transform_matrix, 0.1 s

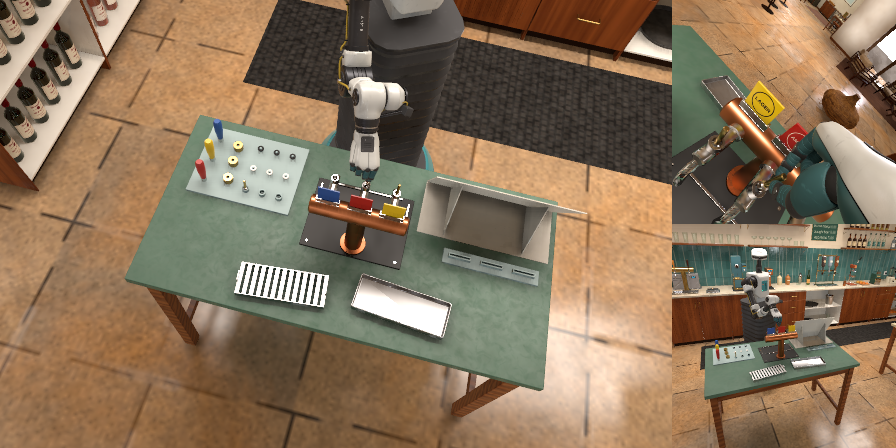R 546 -308 272, 4 -1 -100, 97 -26 4, 0, tips 17 38 124, 16 56 124, 6 45 63, -10 43 56, -22 41 51. Base. Camera 1274 -680 1552, -42 17 -89, 27 96 6
matrix: 0.255 0.966 0.038 0.546 0.967 -0.255 -0.014 -0.308 -0.004 0.040 -0.999 0.272; gripper: 0.000; thumb: 0.017 0.038 0.124; index: 0.016 0.056 0.124; middle: 0.006 0.045 0.063; ring: -0.010 0.043 0.056; little: -0.022 0.041 0.051
base: 0.000 0.000 0.000

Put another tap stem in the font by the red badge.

matrix: 0.256 0.966 0.038 0.546 0.967 -0.255 -0.014 -0.308 -0.004 0.040 -0.999 0.266; thumb: 0.019 0.047 0.120; index: 0.018 0.048 0.122; middle: 0.006 0.044 0.063; little: -0.021 0.041 0.051
